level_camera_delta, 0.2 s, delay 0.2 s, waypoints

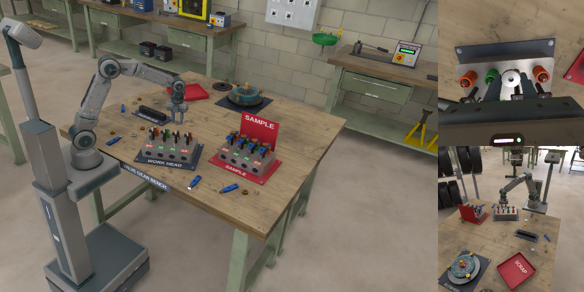R -178 912 1616, -1 100 -1, 99 1 -15, 35. Base. Camera 2050, 3 55 83, 100 -6 0

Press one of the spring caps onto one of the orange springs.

R568505463500500499487 B500500500
